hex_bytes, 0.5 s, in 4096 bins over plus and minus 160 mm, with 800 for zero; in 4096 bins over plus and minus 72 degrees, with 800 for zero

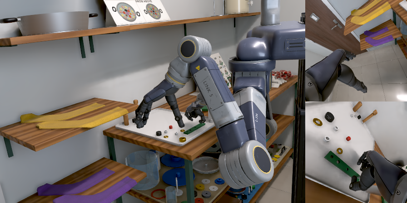R 182 531 1401, 19 96 19, -72 0 69, 24, tips 16 19 107, 17 72 107, 6 44 74, -10 40 66, -21 39 59. L -1 285 772, 0 100 0, 93 0 -36, 96, tips 15 12 123, 21 -106 124, 4 -106 125, -13 -107 122, -28 -104 102. Base. Camera 567, -3 27 96, 100 9 0

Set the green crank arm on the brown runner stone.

8787DD99D800800800C2A80B8048038018198017F980081680180380F7FC80080B800800800800800800000800800800800800800800800800800800800800800800800800800
